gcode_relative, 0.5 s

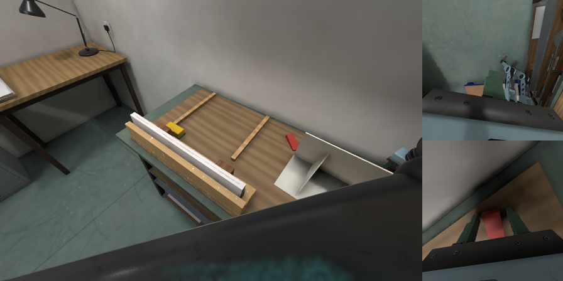R 259 -812 824, 5 -19 -98, -97 -26 0, 58. L 286 482 1092, -11 -4 -99, 30 -95 0, 0. Base. Head -14 49. Camera 106 -19 1427, 64 -16 -75, -25 -97 0

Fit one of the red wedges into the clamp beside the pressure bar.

T1 G91 G1 X0.0 Y0.0 Z0.0 A0.0 B0.0 C0.0 S31.0
